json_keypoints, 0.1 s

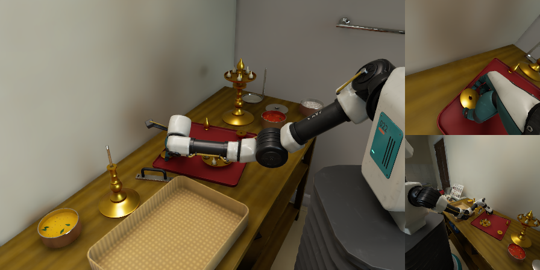R 603 -467 19, 27 0 -96, -1 -100 -1, 30, tips 15 15 124, 15 77 125, 6 44 65, -10 41 57, -21 40 52. Base. Camera 423 505 728, 4 -84 -54, -100 -3 -2
{"arm": {"points": [570.3, -467.8, 134.9, 603.1, -442.3, 19.6, 602.8, -492.6, 19.3], "thumb": [15.3, 15.3, 124.5], "index": [14.9, 77.5, 125.3], "middle": [6.4, 43.6, 64.6], "ring": [-9.8, 41.0, 57.4], "little": [-21.5, 40.5, 52.1]}, "base": [0.0, 0.0, 0.000]}

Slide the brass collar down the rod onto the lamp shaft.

{"arm": {"points": [572.6, -463.5, 159.4, 605.5, -445.6, 44.0, 605.3, -481.2, 43.9], "thumb": [16.4, 33.8, 121.5], "index": [17.4, 59.6, 122.3], "middle": [6.3, 44.3, 63.7], "ring": [-9.9, 41.1, 57.3], "little": [-21.3, 41.1, 51.1]}, "base": [-0.1, 0.0, 0.000]}
